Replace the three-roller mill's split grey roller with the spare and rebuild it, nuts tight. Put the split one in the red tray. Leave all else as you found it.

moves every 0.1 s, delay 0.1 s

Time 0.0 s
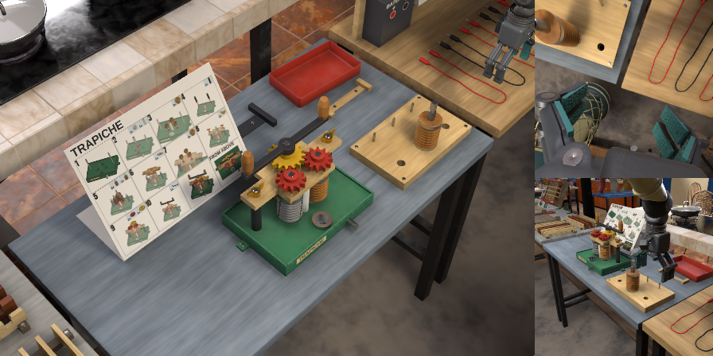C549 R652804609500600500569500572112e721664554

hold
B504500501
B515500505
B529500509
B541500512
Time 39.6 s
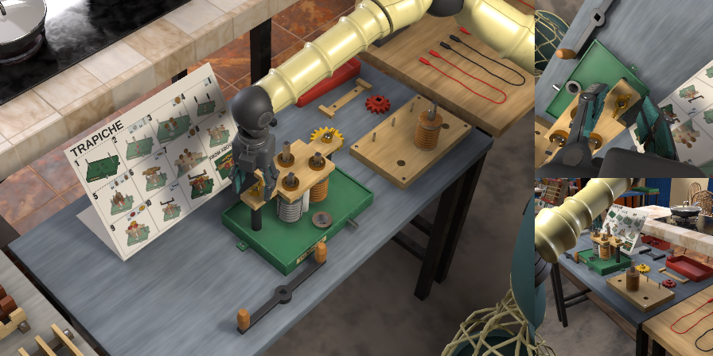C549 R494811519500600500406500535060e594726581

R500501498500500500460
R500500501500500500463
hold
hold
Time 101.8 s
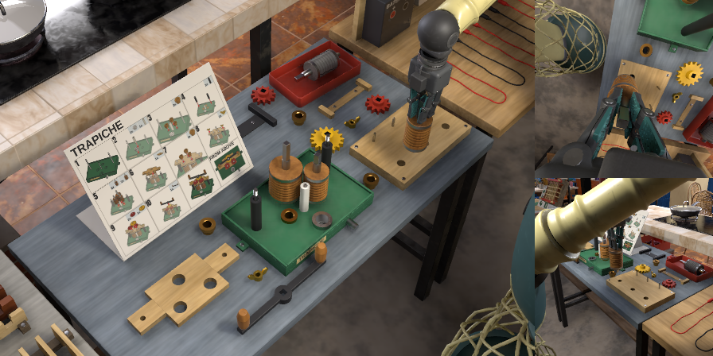C549 R591801565501600500434501575016e683706632

R462492461e449486475
R461492463499503500500e451488473
R459491465e454490473
R456491467500503501500e455493472
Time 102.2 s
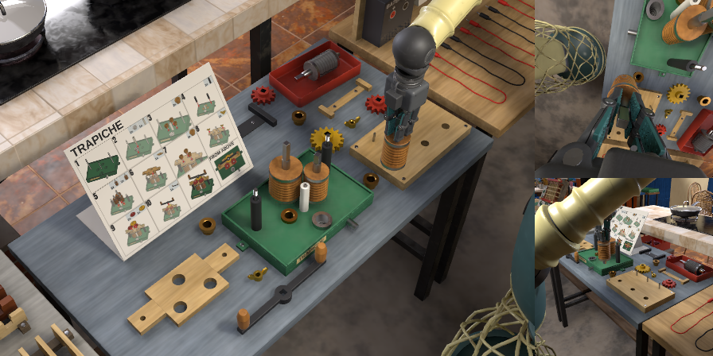C549 R574798548501600500438501578016e660700622

R455491469500503501500e456496472
R454491472500503501500e458498472
R452491475500503501500e460500472
R450492478500503501500e461503472
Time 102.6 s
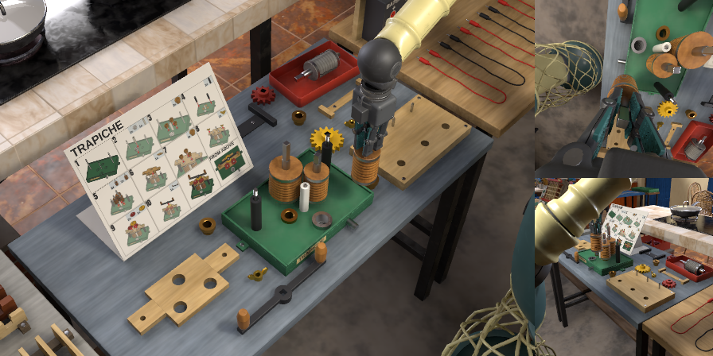C549 R555795535501600500441501581016e640698610

R449494480500503501500e462506472
R448497483500503501500
R448499486500503501500
R450506488500503501500e465517475
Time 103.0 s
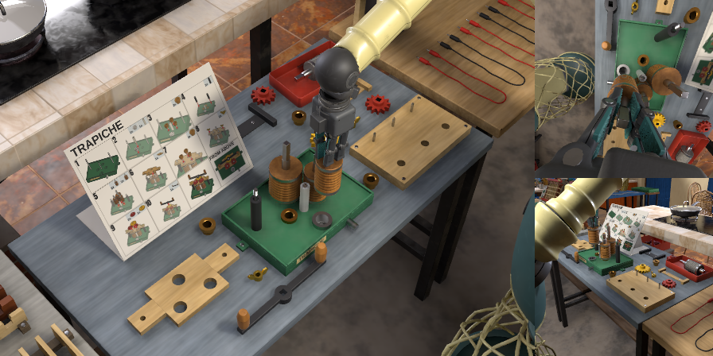C549 R532793526501600500444501583016e623701597

R455515491500502501500
R471526498
R488531504500501501500
R499525509e495513506
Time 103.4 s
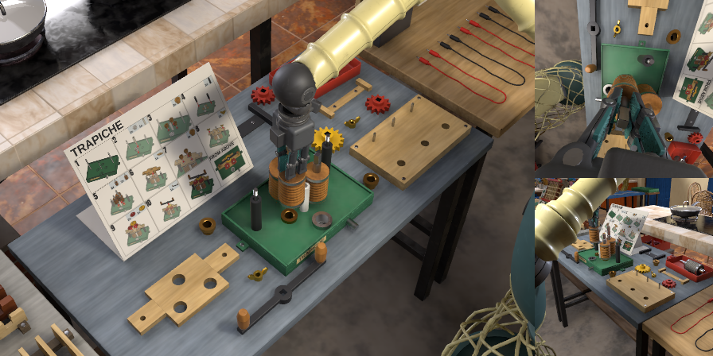C549 R514800522501600500447501585016e609709588

R503516510
R502507507
R501501502
hold
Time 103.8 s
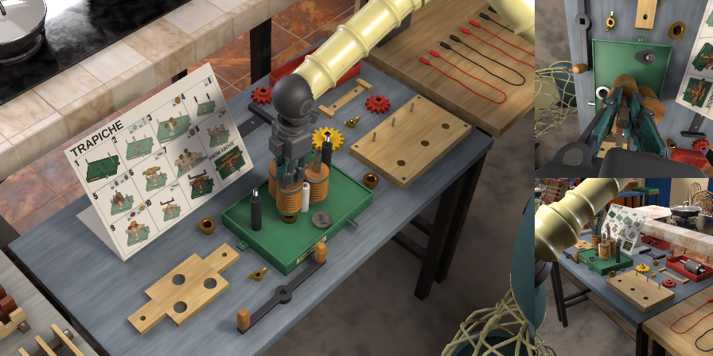C549 R514809526500600500447500585016e608713590

hold
hold
R500499500
R500501500
R500503500
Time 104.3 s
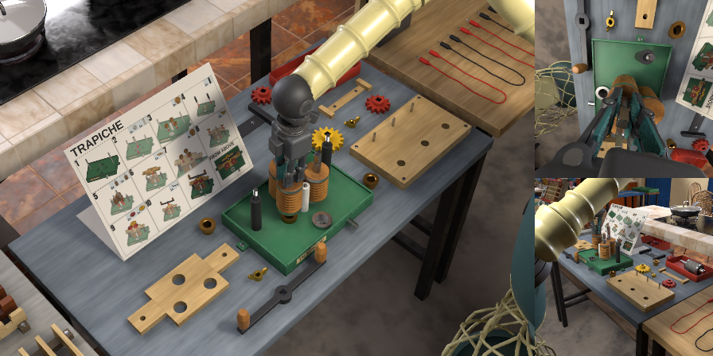C549 R514809526500600500447500585016e608713590

R501503500
R501503500
R500502500
R500503500
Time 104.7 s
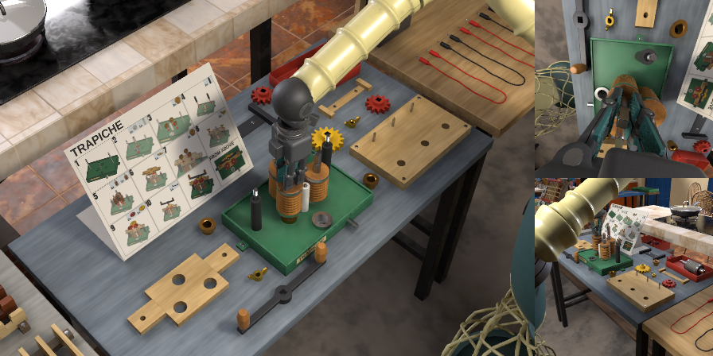C549 R514812526500600500447500585016e607714590

R500503500
R501503500
R501503500
R500503500
